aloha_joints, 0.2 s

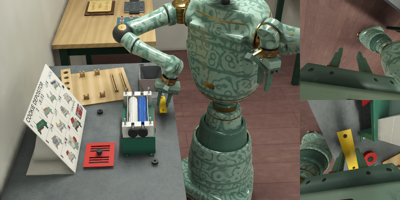R joints 89 28 -111 127 -151 105 27, 345 -121 44, 15 -16 -97, 69 -69 22, 32. L joints 169 78 -134 130 163 -129 65, 312 348 327, -1 1 -100, -52 -85 0, 42. Torso joints 326. Base. Camera 1516 937 1125, -60 -58 -56, -69 73 -2
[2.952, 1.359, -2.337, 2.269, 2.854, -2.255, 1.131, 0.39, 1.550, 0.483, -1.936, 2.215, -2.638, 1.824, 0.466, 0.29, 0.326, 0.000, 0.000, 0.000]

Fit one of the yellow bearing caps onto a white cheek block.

[2.951, 1.359, -2.337, 2.269, 2.853, -2.255, 1.131, 0.39, 1.660, 0.500, -1.856, 2.284, -2.521, 1.900, 0.430, 0.18, 0.326, 0.000, 0.000, 0.000]
